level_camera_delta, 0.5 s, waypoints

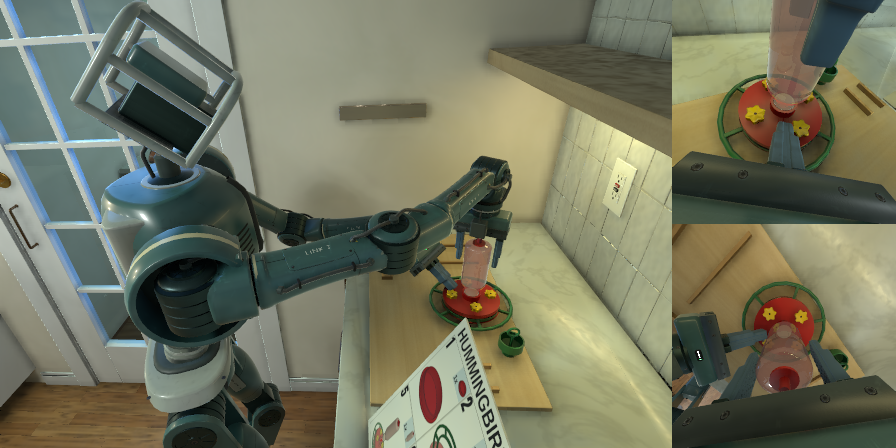R 296 525 723, 0 100 0, 86 0 -50, 69. L 253 628 752, 61 58 -54, -66 0 -75, 0. Base. Camera 687, -3 50 87, 100 6 0

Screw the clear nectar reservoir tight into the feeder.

R501501500499385501500 L500506501501498501500 B500500500
